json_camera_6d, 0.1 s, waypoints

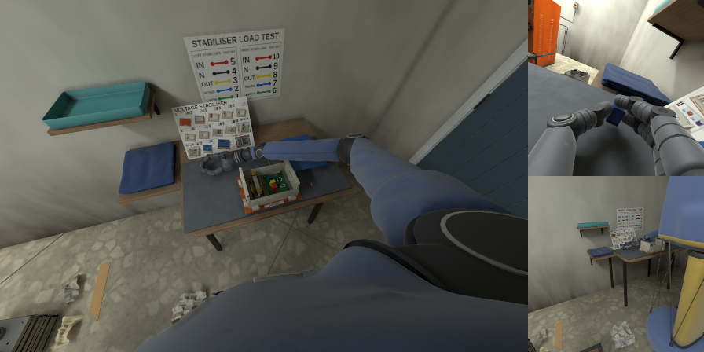R -334 -50 984, -96 27 7, -24 -93 27, 7, tips 0 -17 176, 15 6 176, -15 20 178. Base. Head -17 53. Camera 1588, 0 -60 -80
{"arm": {"position": [-0.334, -0.050, 0.984], "rotation": [-0.138, -0.245, -0.960, -0.239, -0.932, 0.272], "gripper": 0.007, "thumb": [0.000, -0.017, 0.176], "index": [0.015, 0.006, 0.176], "middle": [-0.015, 0.020, 0.178]}, "base": [0.000, 0.000, 0.000], "head": [-0.298, 0.920]}

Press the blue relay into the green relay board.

{"arm": {"position": [-0.336, -0.054, 0.989], "rotation": [-0.149, -0.244, -0.958, -0.237, -0.932, 0.274], "gripper": 0.000, "thumb": [0.000, -0.011, 0.174], "index": [0.015, 0.006, 0.175], "middle": [-0.015, 0.011, 0.174]}, "base": [0.000, 0.000, -0.001], "head": [-0.317, 0.921]}
